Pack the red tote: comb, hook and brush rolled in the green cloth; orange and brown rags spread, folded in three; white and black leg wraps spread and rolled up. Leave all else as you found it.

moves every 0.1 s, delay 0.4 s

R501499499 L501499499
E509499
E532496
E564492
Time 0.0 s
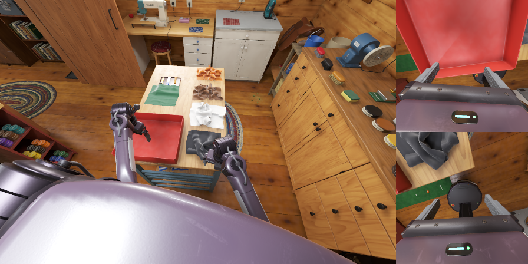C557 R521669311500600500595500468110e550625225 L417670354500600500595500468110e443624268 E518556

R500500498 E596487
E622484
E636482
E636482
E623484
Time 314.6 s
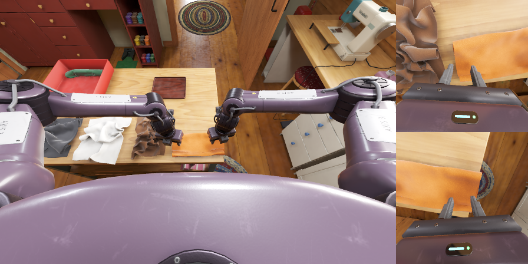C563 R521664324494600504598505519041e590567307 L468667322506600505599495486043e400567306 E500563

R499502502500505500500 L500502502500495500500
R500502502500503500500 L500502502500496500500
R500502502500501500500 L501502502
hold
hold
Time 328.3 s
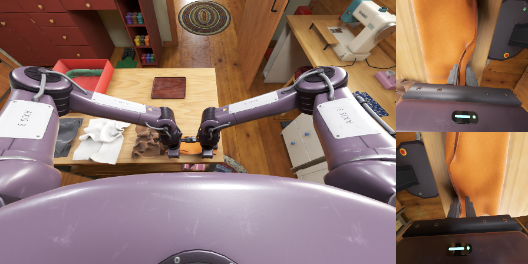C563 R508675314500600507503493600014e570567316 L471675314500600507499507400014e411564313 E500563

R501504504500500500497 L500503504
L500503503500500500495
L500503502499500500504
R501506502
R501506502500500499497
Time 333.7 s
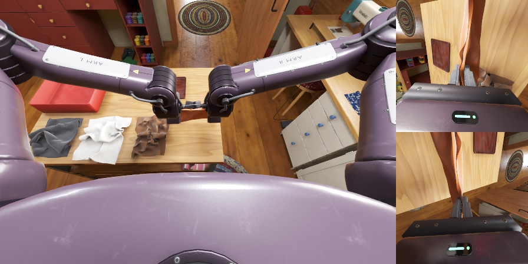C563 R512628347499582557499443582003e579538314 L475628346499582557502557418011e410539313 E500563

B500517500
B500522500
B500527501
B500531501
B500536500
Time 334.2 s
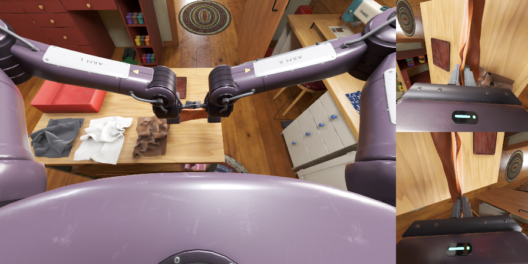C563 R511628347498582557499443582003e577538314 L474628346498582557501557418011e408539313 E500563

B501540500
B501544501
B500548501
B500552500
B500555500
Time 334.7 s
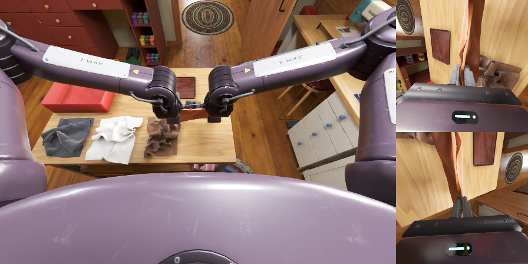C563 R511628347498582557499443582003e576539314 L475628346498582557502557418011e407539313 E500563

B500557501
B500559501
B501562501
B501564501
B501565501
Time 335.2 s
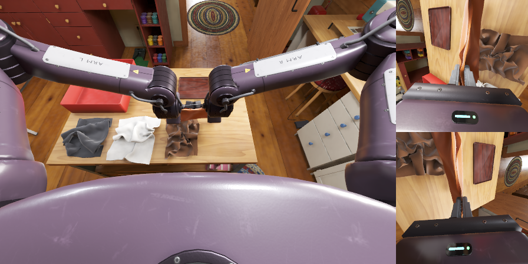C563 R512628347498582557499443582003e575538314 L475628346498582557502557418011e406539313 E500563

B500566501
B500567501
B500567501
B501566500
B501565500
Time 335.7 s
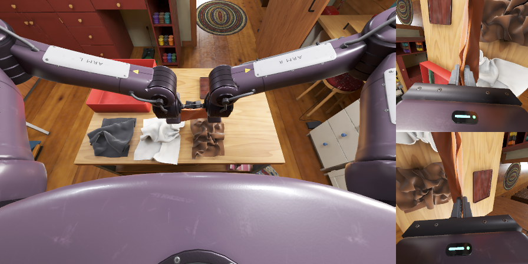C563 R512628347499582557499443582003e575538314 L475628346498582557502557418011e406539313 E500563

B500565501
B500564501
B501561501
B501559501
B500557501
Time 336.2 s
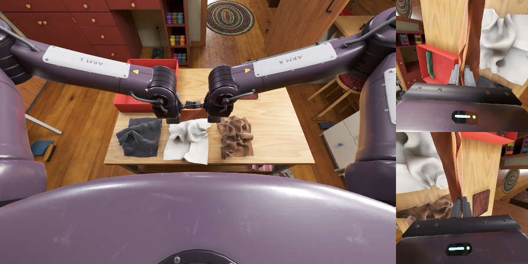C563 R512628347499582557499443582003e575539314 L475628346499582557502557418011e406539313 E500563

B500553500
B500549500
B500546501
B501543501
B501539501
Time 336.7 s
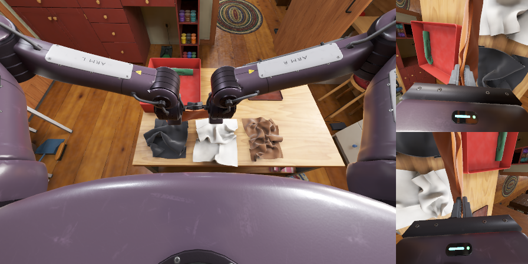C563 R515628344499582557499443582003e582537310 L478628343499582557502557418011e414537311 E500563

B500535500
B500530500
B500525500
B500520500
B500514500
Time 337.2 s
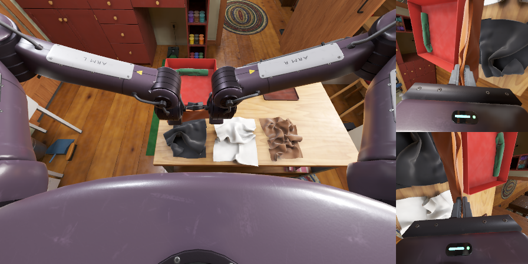C563 R515628344499582557498443582003e583537310 L478628344499582557502557418011e414538311 E500563

B500509500
B500505500
hold
hold
hold
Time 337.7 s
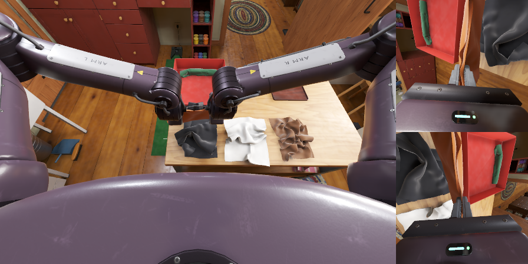C563 R515627345499582557499443582003e584538311 L478628344499582557502557418011e416538311 E500563

hold
hold
L501501501
hold
hold
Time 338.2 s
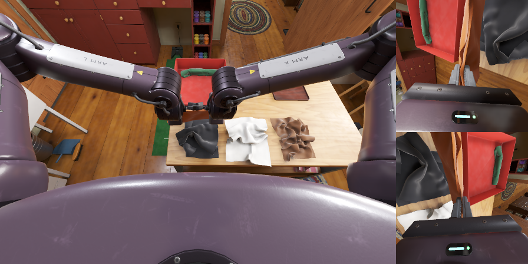C563 R514628344499582557499443582003e583538311 L477628344499582557502557418011e415538311 E500563

R503500505501500500500 L503500505
R504498509 L504498509501500500500
R506496514502500500500 L505496513502500500500
R507494518503500501500 L506494517503500500500
R508494522504500501500 L507493522504500500500
